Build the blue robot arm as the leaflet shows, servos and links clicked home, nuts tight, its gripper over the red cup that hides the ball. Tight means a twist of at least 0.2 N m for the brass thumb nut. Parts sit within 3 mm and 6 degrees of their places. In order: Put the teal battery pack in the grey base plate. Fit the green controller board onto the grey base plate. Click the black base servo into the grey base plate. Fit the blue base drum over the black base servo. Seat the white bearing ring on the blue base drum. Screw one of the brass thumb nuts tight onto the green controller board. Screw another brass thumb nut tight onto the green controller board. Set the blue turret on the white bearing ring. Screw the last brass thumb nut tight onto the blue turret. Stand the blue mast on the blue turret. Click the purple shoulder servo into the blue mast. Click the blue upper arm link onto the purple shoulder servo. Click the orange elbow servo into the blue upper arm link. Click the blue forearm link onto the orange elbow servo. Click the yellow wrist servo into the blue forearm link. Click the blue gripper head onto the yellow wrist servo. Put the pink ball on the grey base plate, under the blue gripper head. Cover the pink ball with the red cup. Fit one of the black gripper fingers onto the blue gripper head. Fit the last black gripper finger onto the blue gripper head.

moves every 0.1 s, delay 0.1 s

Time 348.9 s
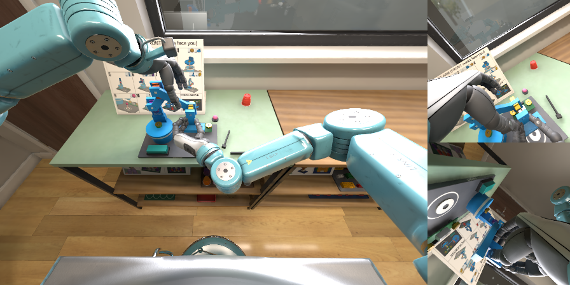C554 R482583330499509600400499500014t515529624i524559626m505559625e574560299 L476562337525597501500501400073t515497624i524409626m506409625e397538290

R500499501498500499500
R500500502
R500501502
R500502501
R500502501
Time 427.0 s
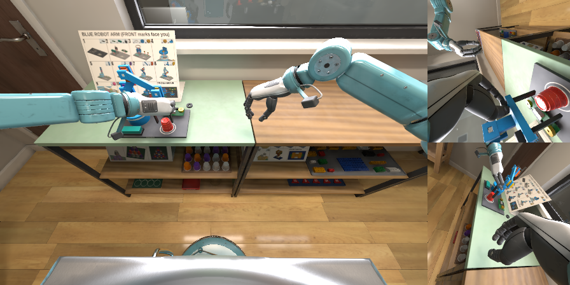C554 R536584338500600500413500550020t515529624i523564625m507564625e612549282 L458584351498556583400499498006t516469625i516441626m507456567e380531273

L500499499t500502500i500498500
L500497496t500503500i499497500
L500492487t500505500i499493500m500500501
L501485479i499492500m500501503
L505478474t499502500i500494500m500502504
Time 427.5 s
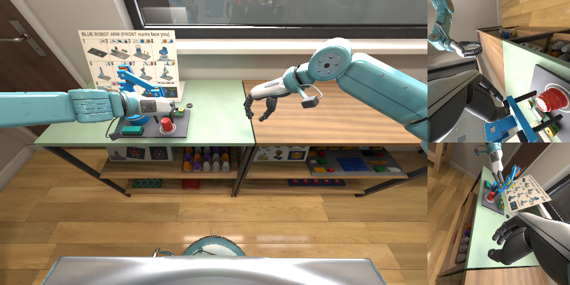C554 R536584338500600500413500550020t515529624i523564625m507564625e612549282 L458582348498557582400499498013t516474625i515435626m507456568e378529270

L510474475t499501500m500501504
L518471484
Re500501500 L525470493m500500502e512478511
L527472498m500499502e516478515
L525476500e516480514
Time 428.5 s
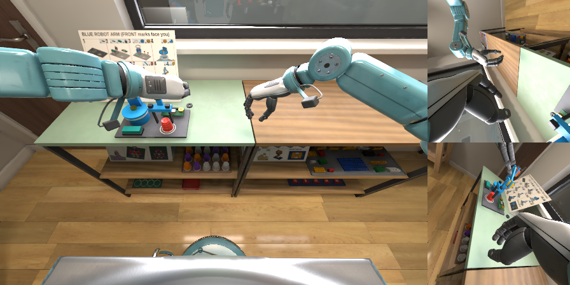C554 R536584338500600500413500550020t515529624i523564625m507564625e612550282 L473561339498557582400499498017t515475625i515431626m507456574e385516275

hold
hold
hold
hold
hold
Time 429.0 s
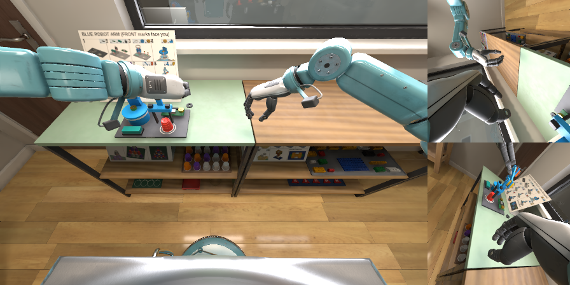C554 R536583338500600500413500550020t515529624i523564625m507564625e612550282 L473561339498557582400499498017t515475625i515431626m507456574e385516275

hold
hold
hold
hold
hold
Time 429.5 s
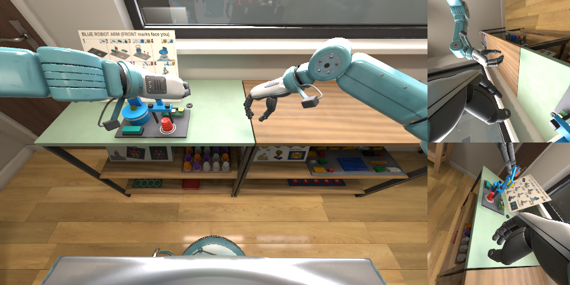C554 R536583338500600500413500550020t515529624i523564625m507564625e612550282 L473561339498557582400499498017t515475625i515431626m507456574e385516275

done
